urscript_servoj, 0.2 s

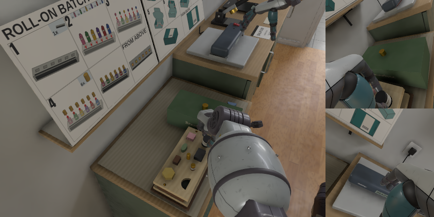R joints 93 74 -94 121 45 -56 63, 631 -346 284, 4 0 -100, 100 -2 4, 119, tips 21 -14 152, 30 130 154, 6 130 155. L joints 52 62 -68 118 40 -43 28, 561 195 112, 3 -2 -100, -81 58 -4, 15, tips 21 -32 153, 23 -79 155, 9 -56 78. Torso joints 535. Camera 357 695 783, 45 -55 -70, -79 -62 -2
servoj([1.6314, 1.2972, -1.6493, 2.1135, 0.7822, -0.9768, 1.0972]) # right
rq_move(0) # right
set_thumb([0.021, -0.014, 0.152]) # right
set_index([0.030, 0.130, 0.154]) # right
set_middle([0.006, 0.130, 0.155]) # right
servoj([0.9095, 1.0756, -1.1857, 2.0589, 0.6894, -0.7501, 0.4971]) # left
rq_move(223) # left
set_thumb([0.021, -0.032, 0.153]) # left
set_index([0.023, -0.079, 0.155]) # left
set_middle([0.009, -0.056, 0.078]) # left
set_torso([0.535])

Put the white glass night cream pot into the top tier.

servoj([0.8961, 1.0750, -1.1833, 2.0529, 0.6730, -0.7293, 0.5023]) # left
rq_move(255) # left
set_thumb([0.022, -0.042, 0.151]) # left
set_index([0.024, -0.070, 0.153]) # left
